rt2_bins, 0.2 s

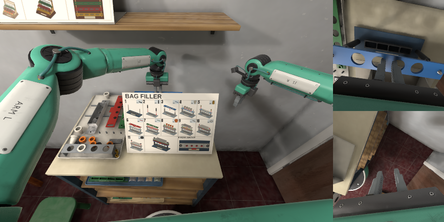R 617 -418 157, 1 0 -100, 53 -85 0, 27. L 730 -10 156, 0 0 -100, -11 -99 0, 14. Base. Camera 138 -9 628, 69 -6 -72, -8 -100 0

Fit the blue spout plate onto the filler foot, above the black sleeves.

0 128 128 128 128 128 128 192 128 128 126 128 128 128 254 128 128 128
